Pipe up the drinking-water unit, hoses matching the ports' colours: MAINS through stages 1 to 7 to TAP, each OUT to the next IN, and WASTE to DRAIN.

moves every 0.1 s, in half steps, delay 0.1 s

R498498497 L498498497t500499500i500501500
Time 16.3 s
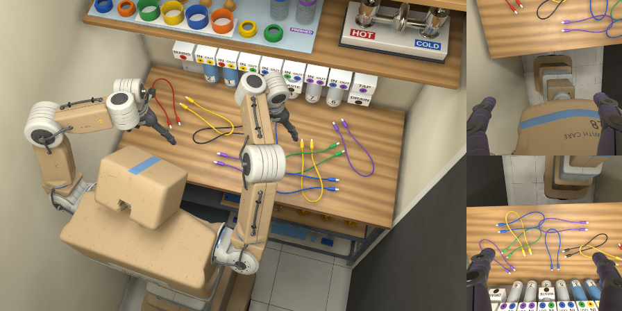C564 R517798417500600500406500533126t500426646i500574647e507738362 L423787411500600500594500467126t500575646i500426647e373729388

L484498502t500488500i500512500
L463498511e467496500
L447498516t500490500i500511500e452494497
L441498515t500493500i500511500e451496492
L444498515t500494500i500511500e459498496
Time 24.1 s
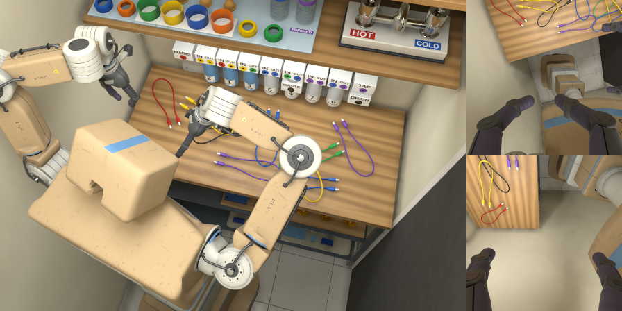C564 R458771400454587516467500406126t500426646i500574647e528717350 L420742413500600500585500448026t500522646i500479647e368683393

L499498498 B480491422
B481491426
B482492431
B485493441
B488494451
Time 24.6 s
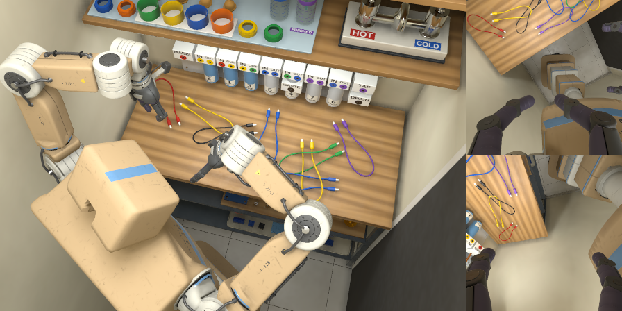C564 R473771377460587529442500418126t500426646i500574647e528717313 L441742400500600500568500426026t500522646i500479647e384683396

B491496464
B494497478
B498499491
B500500492
B501500484
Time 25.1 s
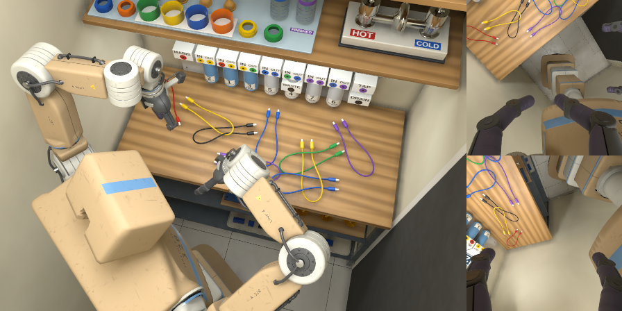C564 R476771373462587531437500423126t500426646i500574647e526717302 L445742398500600500563500422026t500522646i500479647e389683396

B501499472
B500498461
B500498452
B501498443
B501497435
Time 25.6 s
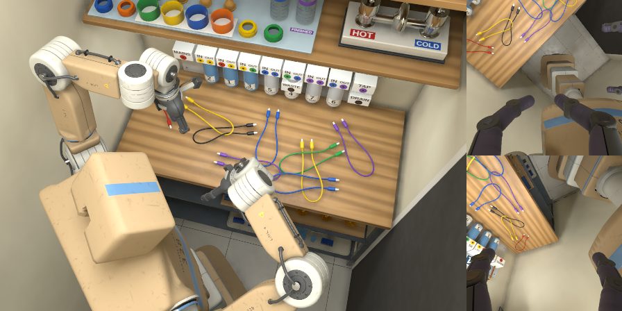C564 R485771362468587537425500434126t500426646i500574647e523717286 L459742392500600500549500413026t500522646i500479647e402683400

B501497429
B500497423
B500497421
B501497417
B501497418
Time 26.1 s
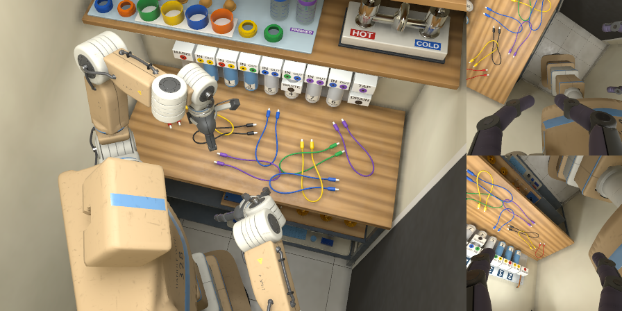C564 R496771342480587544409500458126t500426646i500574647e511717259 L479742378500600500522500402026t500522646i500479647e426683402

B501496418
B501496422
B501497426
B500498429
B500498436
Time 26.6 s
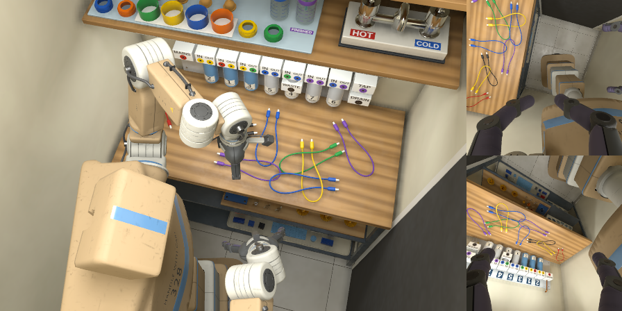C564 R501771322492587548402500483126t500426646i500574647e492717236 L494742361500600500497500400026t500522646i500479647e451683397

R496498501 B500498445
B501498452
B501498463
B500499474
B500499484
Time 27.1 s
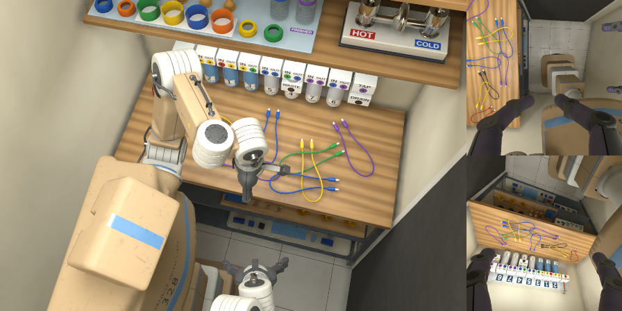C564 R501771309499587549400500498126t500426646i500574647e479717226 L501742349500600500481500402026t500522646i500479647e463683391

hold
hold
hold
hold
hold
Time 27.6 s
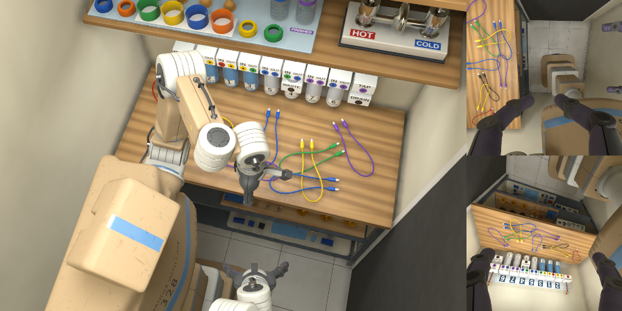C564 R501771309500587549400500499126t500426646i500574647e478717225 L501742349500600500480500402026t500522646i500479647e464683391

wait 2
L497500500
L497502500500502500500
L499508498500506503500
L499512498499508506500
L500516497499510506500
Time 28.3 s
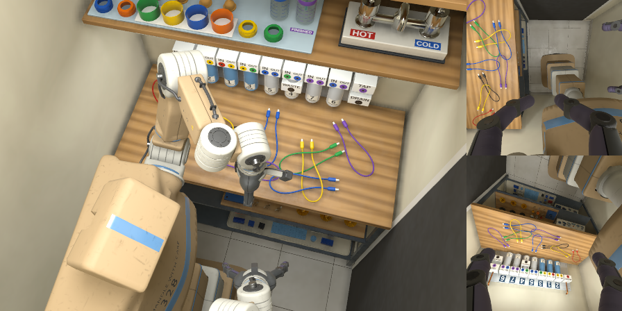C564 R501771309500587549400500499126t500426646i500574647e478717225 L501743348498600500477499403026t500522646i500479647e466684391

L502520496498512507500e535512506
L502524496496514508500e542516508
L501528494497518510500e546520510
L501534494494520509500e547522512
L500536493493520510500e551528517
